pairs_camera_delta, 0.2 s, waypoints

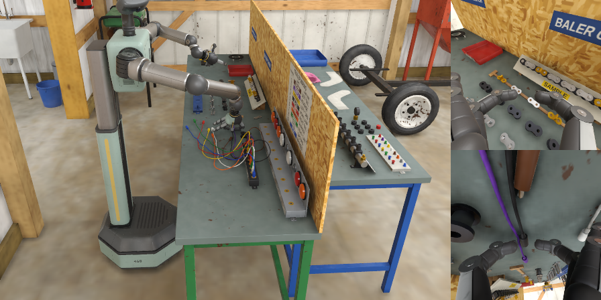R 38 -116 2321, -8 55 83, -100 -9 -4, 25, tips 0 -22 129, 23 103 129, 0 21 131, -23 103 129. L -16 -581 2709, 70 15 70, 61 38 -69, 25, tips 0 23 129, 23 -102 129, 0 -20 131, -23 -103 129. Base. Camera 1057, 0 -87 -49

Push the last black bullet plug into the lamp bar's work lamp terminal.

R: position x=-1 y=+6 z=+3 rotation rx=+0.0 ry=+0.0 rz=+0.0 grip=-1 thumb thumb_x=+0 thumb_y=+0 thumb_z=+0 index index_x=+0 index_y=+0 index_z=-1 middle middle_x=+0 middle_y=+0 middle_z=+0 ring ring_x=+0 ring_y=+0 ring_z=+0 | L: position x=+0 y=+0 z=+0 grip=+1 thumb thumb_x=+0 thumb_y=+0 thumb_z=+0 index index_x=+0 index_y=+0 index_z=+0 middle middle_x=+0 middle_y=+0 middle_z=+0 ring ring_x=+0 ring_y=+0 ring_z=+0 | base forward=+0 left=+0 turn_left=+0.0
